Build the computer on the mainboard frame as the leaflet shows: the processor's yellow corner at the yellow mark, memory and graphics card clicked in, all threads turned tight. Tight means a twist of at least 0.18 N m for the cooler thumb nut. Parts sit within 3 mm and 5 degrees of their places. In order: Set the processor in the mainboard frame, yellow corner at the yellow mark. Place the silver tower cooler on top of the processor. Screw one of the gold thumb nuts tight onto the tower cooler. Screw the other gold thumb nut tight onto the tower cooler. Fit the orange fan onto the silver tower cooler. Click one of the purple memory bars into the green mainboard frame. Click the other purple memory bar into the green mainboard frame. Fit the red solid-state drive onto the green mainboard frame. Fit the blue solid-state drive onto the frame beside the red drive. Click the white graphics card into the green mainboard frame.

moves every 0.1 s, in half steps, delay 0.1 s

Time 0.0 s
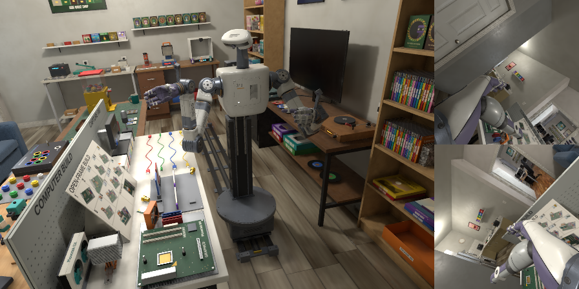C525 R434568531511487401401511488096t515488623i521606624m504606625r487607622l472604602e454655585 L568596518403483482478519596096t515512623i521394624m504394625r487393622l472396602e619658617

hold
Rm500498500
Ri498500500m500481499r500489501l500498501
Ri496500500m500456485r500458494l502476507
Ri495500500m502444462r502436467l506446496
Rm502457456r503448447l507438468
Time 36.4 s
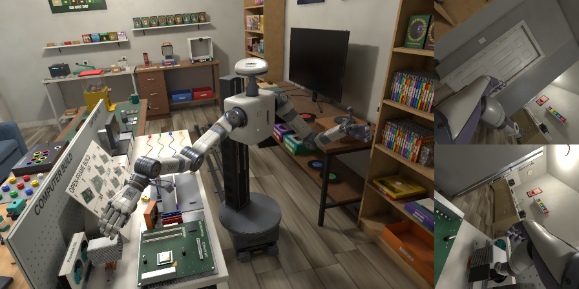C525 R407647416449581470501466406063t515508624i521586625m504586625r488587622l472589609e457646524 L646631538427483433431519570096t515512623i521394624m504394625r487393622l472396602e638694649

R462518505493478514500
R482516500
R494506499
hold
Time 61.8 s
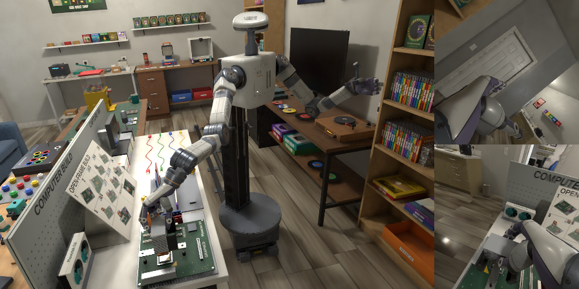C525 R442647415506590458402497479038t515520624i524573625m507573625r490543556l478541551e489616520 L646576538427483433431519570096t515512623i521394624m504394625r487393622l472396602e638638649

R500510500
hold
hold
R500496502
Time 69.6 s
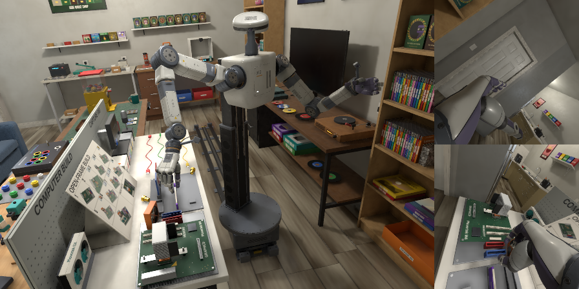C525 R446650479503599486477487403019t515523624i515570625m506543574r490541566l479539560e436539557 L646576538427483433431519570096t515512623i521394624m504394625r487393622l472396602e638638649

R509514603499440521500
R509514603495440520500
R508514601493440520500
R507514597492442516500
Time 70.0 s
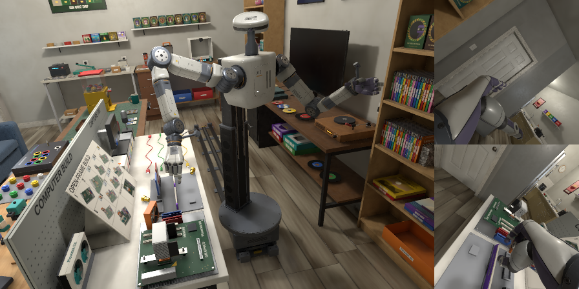C525 R448653500495598483520484403019t515523624i515570625m506543574r490540566l479539560e426544579 L646576538427483433431519570096t515512623i521394624m504394625r487393622l472396602e638638649

R504514592492448516500
R493514565492466516500e490538593
R495508540495478512500e507478504
R509506527499480502500e520430429
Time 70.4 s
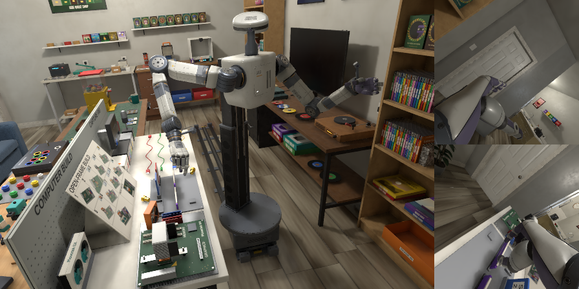C525 R447656516489596474550483415019t515523624i515570625m506543574r490540566l479539560e423551598 L646575539427483433431519570096t515512623i521394624m504394625r487393622l472396602e638638649

R514506523500480498500e519444434
R510506524498484500500e514466455
R501502522497486503500
R500502527497486503500
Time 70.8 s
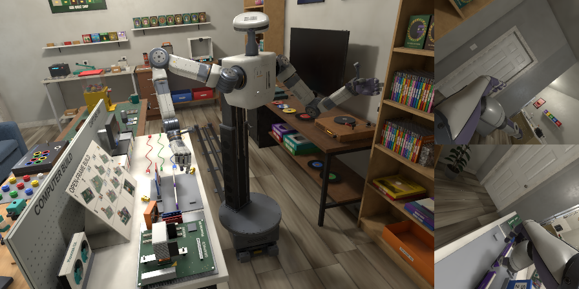C525 R449656520492596472560482422019t515523624i515570625m506543574r490540566l479539560e426542588 L646576538427483433431519570096t515512623i521394624m504394625r487393622l472396602e638638649

R500504525497486503500e507488480
R502506524497486503500e508488475
R504514549491470506500e513484452
R505520581486454510500e515490428
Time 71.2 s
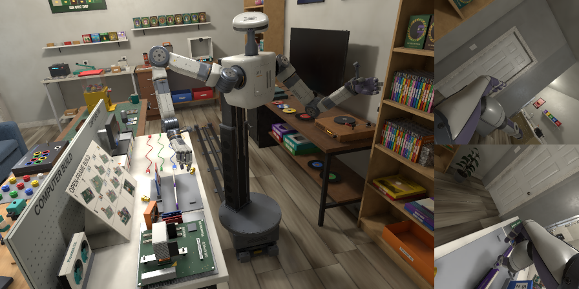C525 R449657526493595468568482429019t515523624i515570625m506543574r490540566l479539560e427539582 L646576538428483433431519570096t515512623i521394624m504394625r487393622l472396602e638638649

R507524603483444508500e510506430
R505524604483444506500
R503524582486456503500
R505520554492472502500e509534428
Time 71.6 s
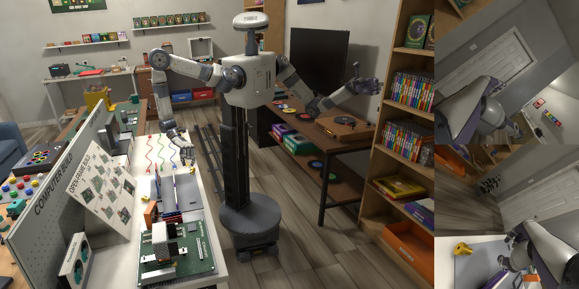C525 R451661543500591457589480458019t515523624i515570625m506543574r490540566l479539560e428541573 L646576538428483433431519570096t515512623i521394624m504394625r487393622l472396602e638638649

R504518540494482501500e535552356
R503520536497486503500e546574343
R500522535496488501500e538584384
R500528535496490501500e528586421
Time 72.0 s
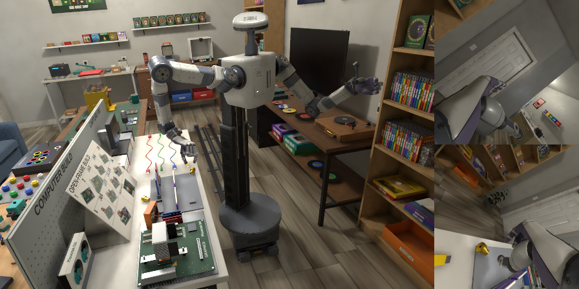C525 R452665554507588453595480475019t515523624i515570625m506543574r490540566l479539560e435555547 L646576538428483433431519570096t515512623i521394624m504394625r487393622l472396602e638638649

R500530535496494501500e524590445
R502524524
hold
hold
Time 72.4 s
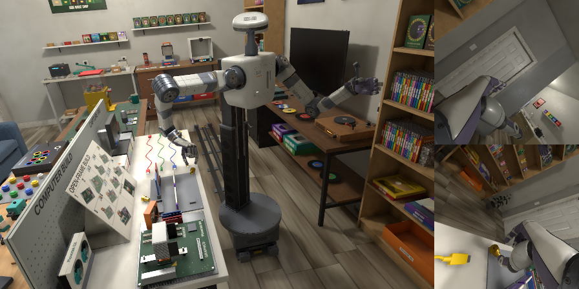C525 R452670559508587452596479479019t515523624i515570625m506543574r490540566l479539560e438568539 L646576538428483433431519570096t515512623i521394624m504394625r487393622l472396602e638638649

hold
hold
R503518497
R509536494
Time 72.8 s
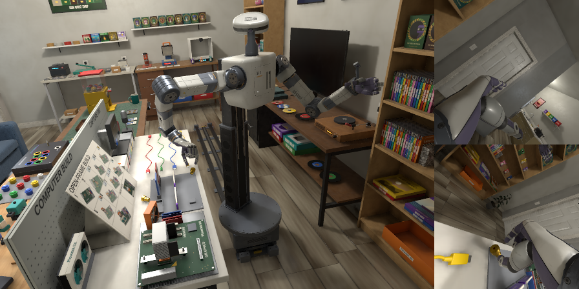C525 R452670559508587452596480479019t515523624i515570625m506543574r490540566l479539560e438567539 L646576538427483433431519570096t515512623i521394624m504394625r487393622l472396602e638638649

R508542492
R504534493
R501520496
R500508500
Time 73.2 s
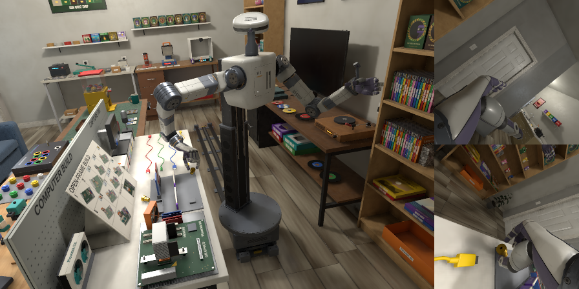C525 R453678558508587452596479479019t515523624i515570625m506543574r490540566l479539560e440576537 L646576538427483433431519570096t515512623i521394624m504394625r487393622l472396602e638638649

hold
Rt500505500i500495500
hold
Rt500505500i500495500
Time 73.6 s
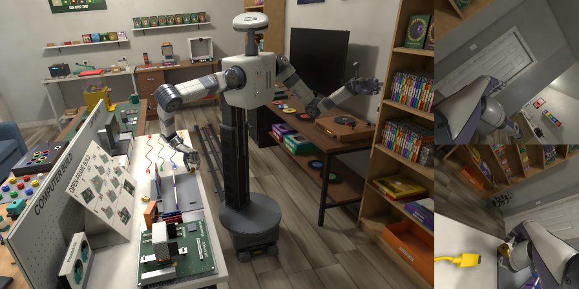C525 R453678558508587452596480479016t515525624i515569626m506543574r490540566l479539560e440577537 L646576538428483433431519570096t515512623i521394624m504394625r487393622l472396602e638638649

Rt500504500i500495500
R500500500t500504500i500495500
Rt500499500i500498500
Rt501505499i501494498m500500499r500500499l500500499
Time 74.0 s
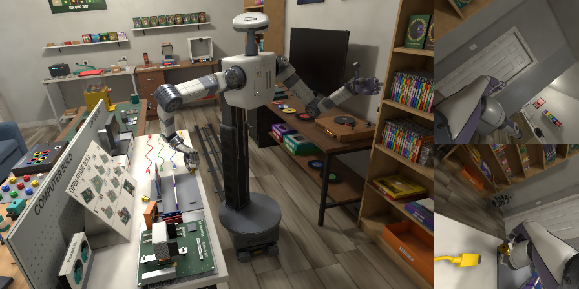C525 R453678558508587452596480479011t515528625i515565626m506543574r490540566l479539560e440577537 L646576538427483433431519570096t515512623i521394624m504394625r487393622l472396602e638638649

Rt501511497i501489496m500500497r500500497l501500497
Rt502515496i502487496
Rm500500497r500500497
Rt501515496i502487496m500500497r500500497l501500497
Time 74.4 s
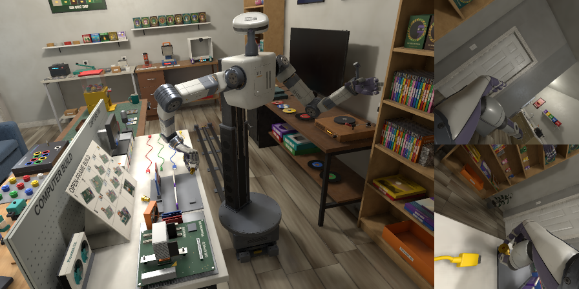C525 R453678558508587452596480479010t515529624i516563625m506544572r490540563l479539557e440577537 L646576538427483433431519570096t515512623i521394624m504394625r487393622l472396602e638638649

Rm500500497
Rm500500497r500500497
Rm500500497r500500497l500500498
R500490500
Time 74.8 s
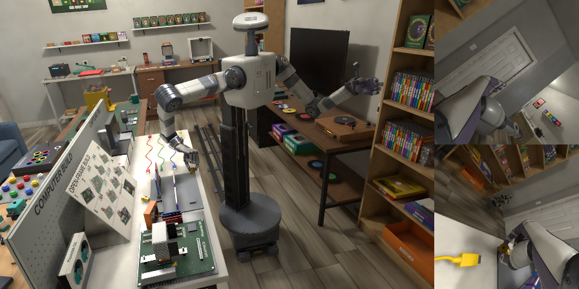C525 R453678558508587452596480479009t515529624i515563625m506544568r491540560l480539554e440577537 L646576538427483433431519570096t515512623i521394624m504394625r487393622l472396602e638638649

R500474498t502514496m500500497r500501497l500501498
R502454489e495442512
R505440478m500500497l500501499e500418510
R508432465e510406508
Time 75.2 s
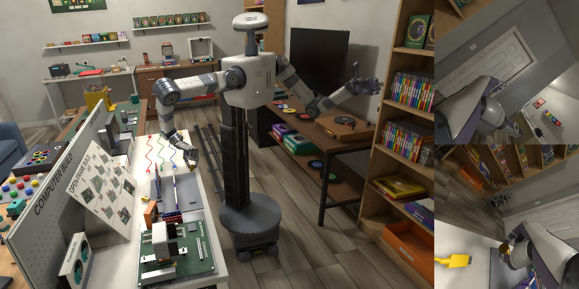C525 R453670556508587452596480479009t515529624i515563625m506544565r491541557l479540552e439566539 L646576538427483433431519570096t515512623i521394624m504394625r487393622l472396602e638638649

R510428456m500501498r499501499l500501499
R508436459
R506448468
R504468481
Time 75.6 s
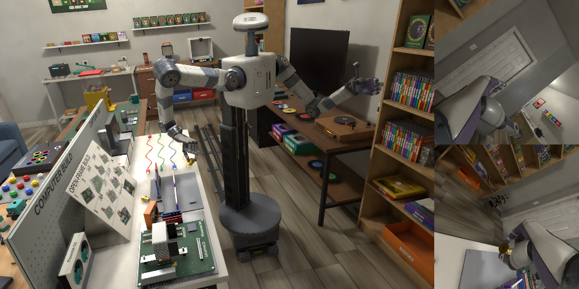C525 R455657548508587452596480479010t515529624i515563625m506545563r490542557l479541551e443547541 L646576538428483433431519570096t515512623i521394624m504394625r487393622l472396602e638638649

R502486491r500502499l500501499
hold
hold
hold
hold
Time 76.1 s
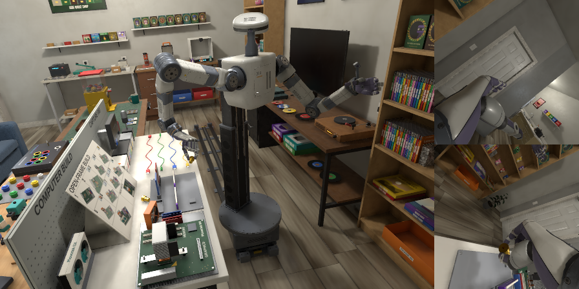C525 R455656547508587452596480479010t515529624i515563625m506545563r490543556l478542551e443545542 L646576538427483433431519570096t515512623i521394624m504394625r487393622l472396602e638638649

hold
R500500482492500500500
R498500459484500502500
R500498434475502500500
R502494415469506499500
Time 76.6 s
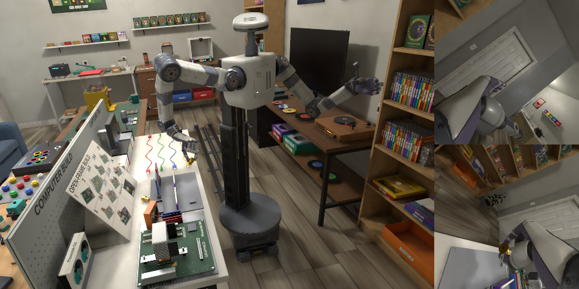C525 R455655539508582444596478481010t515529624i515563625m506545563r490543556l478542551e442545543 L646576538427483433431519570096t515512623i521394624m504394625r487393622l472396602e638638649

R505488402463510499500
R506484398460514497500
R508478397462518495500
R506474400463522493500
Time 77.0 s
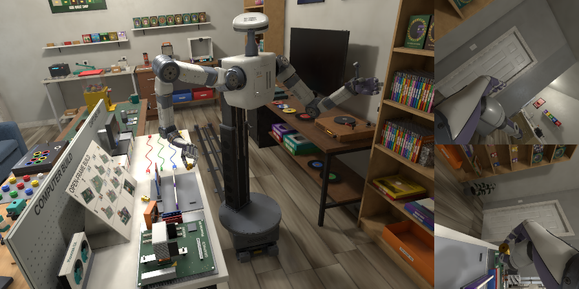C525 R456652518503565424593470479010t515529624i515563625m506545563r490543556l478542551e440547544 L646576538427483433431519570096t515512623i521394624m504394625r487393622l472396602e638638649

R506468400465528490500
R505464402466532488500
R503458401469536483500
R499454403472540480500
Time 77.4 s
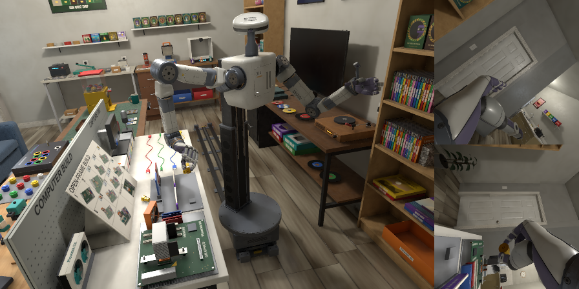C525 R457644497490546412584456468010t515529624i515563625m506545563r490543556l478542551e438550546 L646576538427483433431519570096t515512623i521394624m504394625r487393622l472396602e638638649

R495448404475544475500
R491446405479548472500
R486446411484548469500
R483448414488548466500
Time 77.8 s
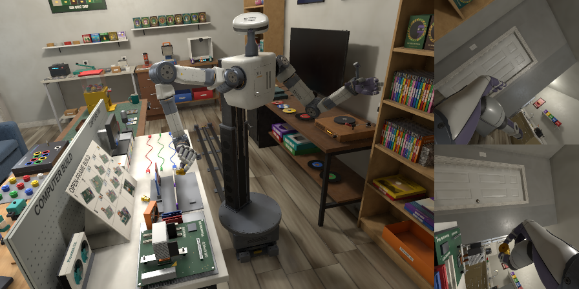C525 R454633478470537412561437453010t515529624i515563625m506545563r490543556l478542551e436552548 L646576538428483433431519570096t515512623i521394624m504394625r487393622l472396602e638638649

R478448419493548463500
R473452424497546462500
R468454428500544457500
R466460430503540454500
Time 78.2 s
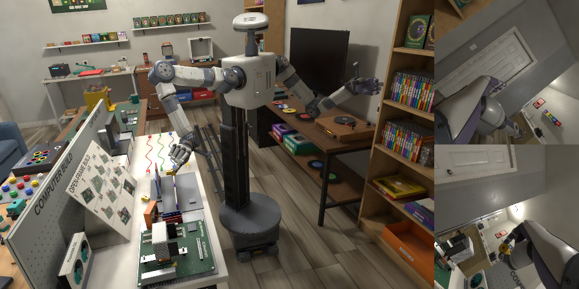C525 R449624464455543422530424442010t515529624i515563625m506545563r490543556l478542551e434553550 L646576538428483433431519570096t515512623i521394624m504394625r487393622l472396602e638638649

R463464431507536451500
R461468433508532449500
R460472436508528447500
R460476438508524447500
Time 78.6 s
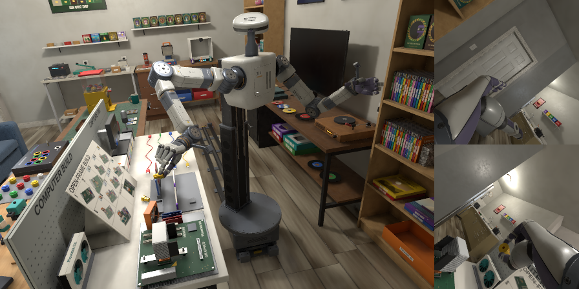C525 R441618449457565437482425436010t515529624i515563625m506545563r490543556l478542551e432555553 L646576538428483433431519570096t515512623i521394624m504394625r487393622l472396602e638638649

R461482440509520444500
R459486440509516442500
R461492442506512441500
R462496444504510441500
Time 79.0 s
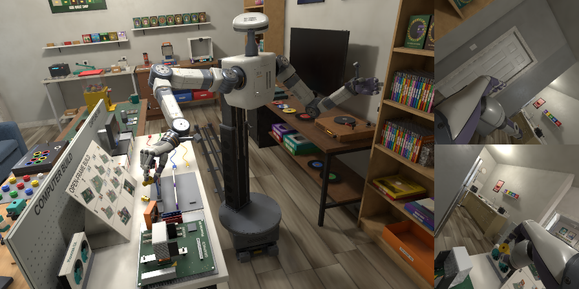C525 R434616439476580445451441436010t515529624i515563625m506545563r490543556l478542551e432557552 L646576538428483433431519570096t515512623i521394624m504394625r487393622l472396602e638638649

R466500445502508440500
R468502444498506441500
R470504445494502440500
R475506446492502442500
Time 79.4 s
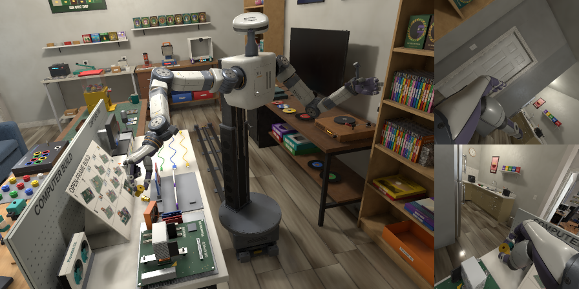C525 R428616426513582445427470438010t515529624i515563625m506545563r490543556l478542551e434561547 L646576538428483433431519570096t515512623i521394624m504394625r487393622l472396602e638638649

R478506454492502449500
R484506459489502455500e515538468
R487504462488502460500e514544474
R490504465489502464500
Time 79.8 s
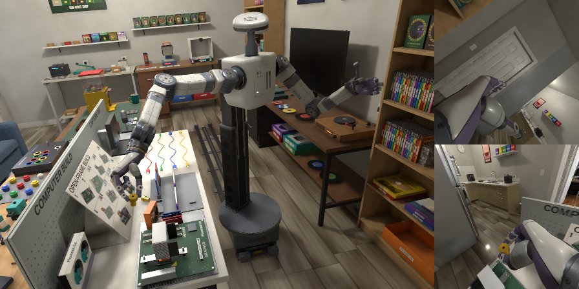C525 R426617416538570439420492440010t515529624i515563625m506545563r490543556l478542551e437568541 L646576538427483433431519570096t515512623i521394624m504394625r487393622l472396602e638638649

R491504473491502471500
R496500484494502483500
hold
hold
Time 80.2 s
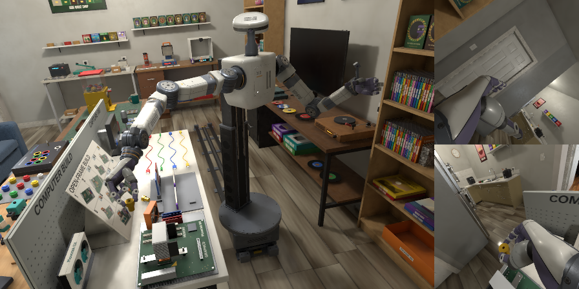C525 R425617413546561436419500442010t515529624i515563625m506545563r490543556l478542551e440572537 L646576538428483433431519570096t515512623i521394624m504394625r487393622l472396602e638638649

Rt500514496
hold
hold
R503498497500498500500
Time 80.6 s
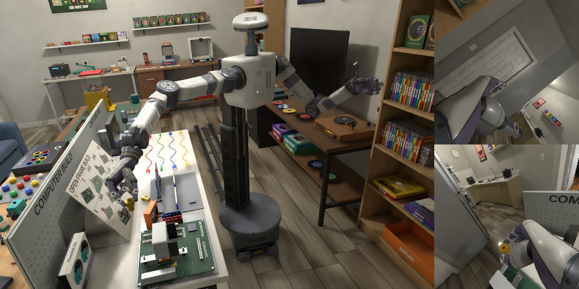C525 R425617413546561436419500442010t514530624i515563625m506545563r490543556l478542551e440572537 L646576538427483433431519570096t515512623i521394624m504394625r487393622l472396602e638638649

R511496495
R518492491500496500500
R524490488500494500500
R529486485500494500500
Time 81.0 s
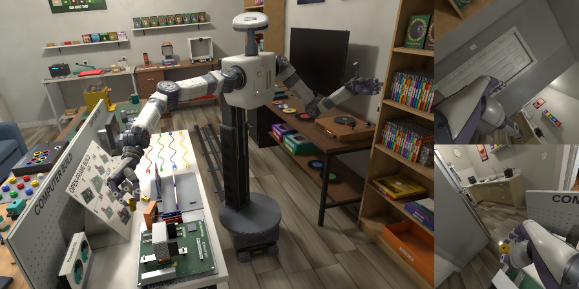C525 R428615411548561437420500439010t513530624i515563625m506545563r490543556l478542551e441573536 L646576538427483433431519570096t515512623i521394624m504394625r487393622l472396602e638638649

R537486483500494500500t503514496
R541484482500492500500
R545484481500490500500
R547482480500490500500
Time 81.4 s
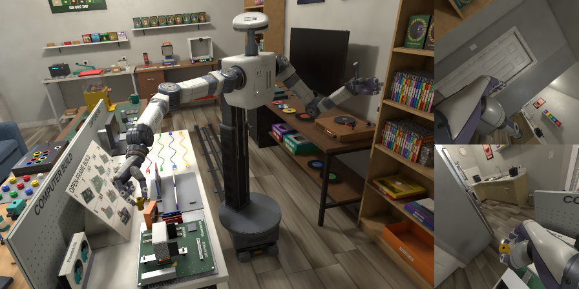C525 R436612408551562440424500435010t514529624i515563625m506545563r490543556l478542551e443574534 L646576538428483433431519570096t515512623i521394624m504394625r487393622l472396602e638638649

R551482479500490500500
R551484481498490500500
R551486481498490500500
R553486483500490500500
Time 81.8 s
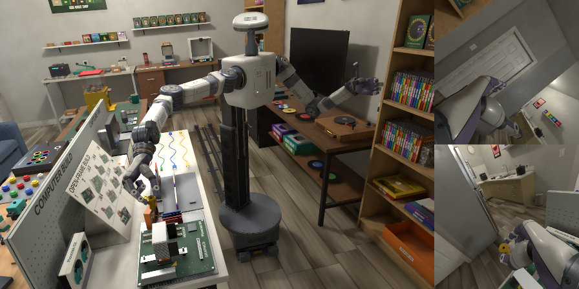C525 R445609404555561443428500431010t514529624i515563625m506545563r490543556l478542551e445575531 L646576538427483433431519570096t515512623i521394624m504394625r487393622l472396602e638638649

R550488484500492500500e519510483
R546492487500492500500e517510486
R540494488500494500500e516510488
R535496491500494498500e516538490 Le502498500
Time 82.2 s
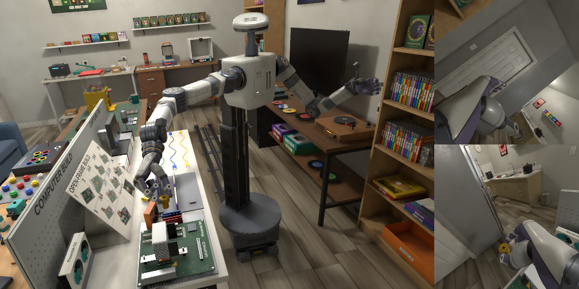C525 R455607401558562447432500426010t514529624i515563625m506545563r490543556l478542551e449577528 L646576538428483433431519570096t515512623i521394624m504394625r487393622l472396602e638639649

R527500493500496498500e514546490
R516508498e512554497
R502516501e508556500
R483520506500504498500e501554506
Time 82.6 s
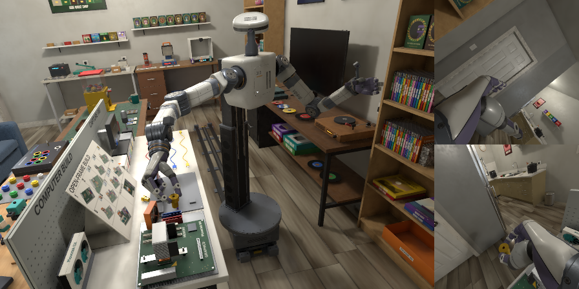C525 R462607400560562449435500424010t514529624i515563625m506545563r490543556l478542551e452583526 L646576538428483433431519570096t515512623i521394624m504394625r487393622l472396602e638638649

R465520510500506500500e496544509
R456516513500508500500e492530510
R456510513500508498500e491520513
R454514515500510498500e487518515
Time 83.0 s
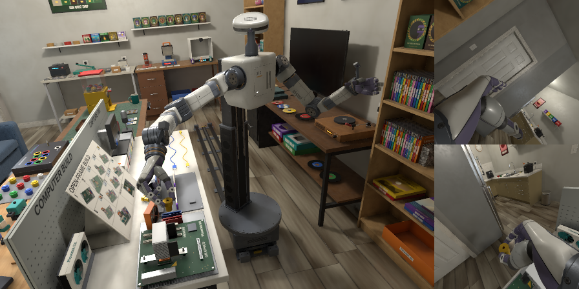C525 R454611402557562446431500427010t514529624i515563625m506545563r490543556l478542551e450590529 L646576538427483433431519570096t515512623i521394624m504394625r487393622l472396602e638638649

R452512516500510500500e487518515
R450512516500510500500e489520515
R448512517500510500500e491520515
R449512519500510500500e489518515
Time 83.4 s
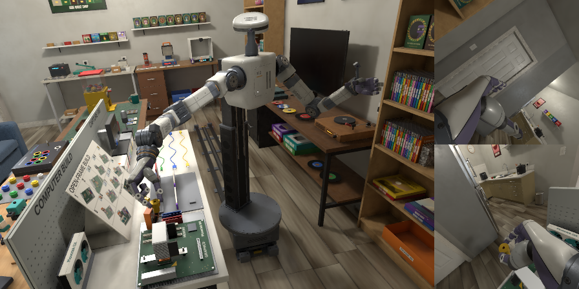C525 R444613405553562442426500432010t514529624i515563625m506545563r490543556l478542551e448594532 L646576538427483433431519570096t515512623i521394624m504394625r487393622l472396602e638638649

R449512519500510500500e490516517
R451510520500510500500e491518515
R453508520498508500500
R457508519500508500500
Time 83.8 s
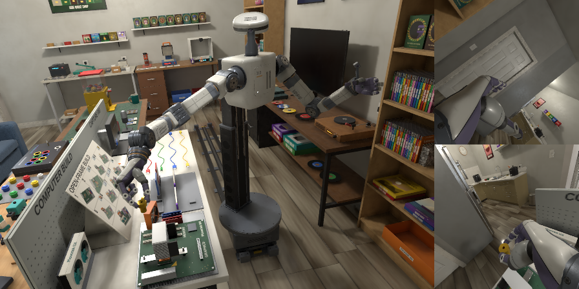C525 R435615409550562439423500437010t514529624i515563625m506545563r490543556l478542551e447597534 L646576538427483433431519570096t515512623i521394624m504394625r487393622l472396602e638638649

R461508516500508500500
R466504514500506500500
R474504512500504500500
R483502508500504502500
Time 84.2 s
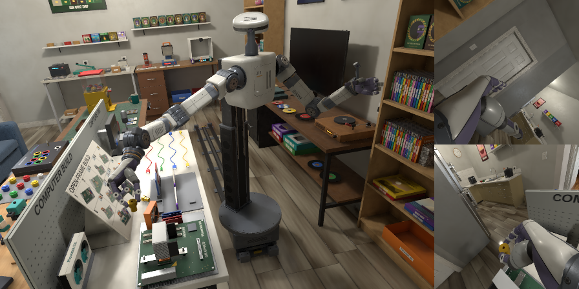C525 R426617412547561437420500440010t514529624i515563625m506545563r490543556l478542551e445599537 L646576538427483433431519570096t515512623i521394624m504394625r487393622l472396602e638638649

R491502504
hold
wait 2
R500502500 L500504500
R500512500e500512500 L500512500e500514498
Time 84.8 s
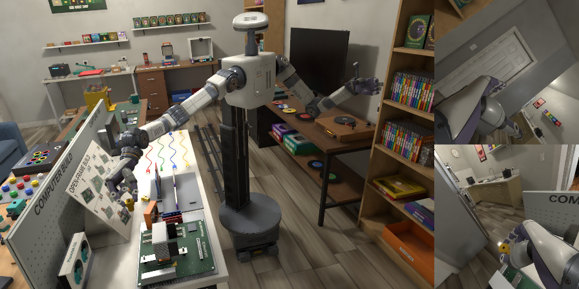C525 R425617413546562436419500441010t514529624i515563625m506545563r490543556l478542551e445600537 L646576538427483433431519570096t515512623i521394624m504394625r487393622l472396602e638638649

R500524500e500526500 L500524500e500526498
R500538500e500538500 L500536500e500538498
R501544498e500542500 L500546498e498544500
R500556500e502550500 L500558500e495550503
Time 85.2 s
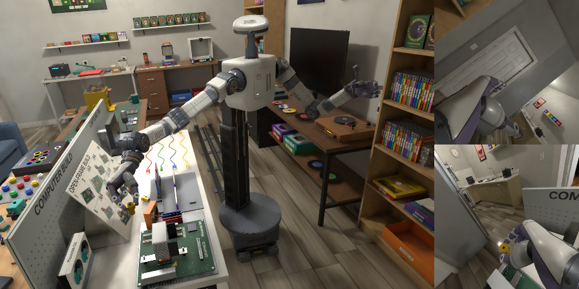C525 R425621413546562436419500441010t514529624i515563625m506545563r490543556l478542551e445604537 L646580538428483433431519570096t515512623i521394624m504394625r487393622l472396602e638643649

R500552500e502548500 L500552500e497548503
R500546500e500544500 L500544500e498544500
R500542500t503514496i502487496e500542500 L500542500e500542500
R500540500e500542500 L500542500e500542500
